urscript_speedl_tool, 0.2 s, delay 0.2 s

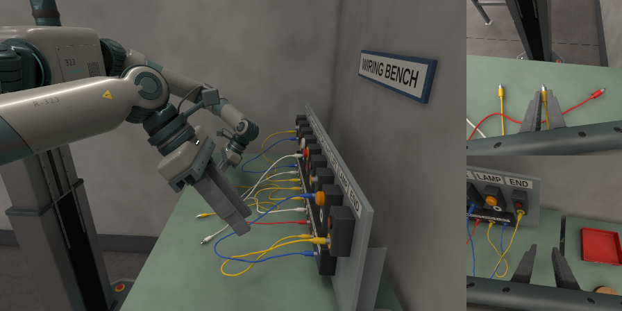R 5 286 406, 57 82 -6, -11 0 -99, 34. L -106 537 1008, -58 81 -10, -17 0 99, 12. Base. Camera 607, -1 38 92, 100 3 0

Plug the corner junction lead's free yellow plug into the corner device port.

speedl(in_tool([0.000, 0.000, 0.000, 0.00, 0.00, 0.00]), a=5) # right
rq_move(187) # right
speedl(in_tool([0.083, 0.005, -0.103, 0.42, 0.00, -0.57]), a=5) # left
rq_move(255) # left
set_base([0.000, 0.000, 0.00])
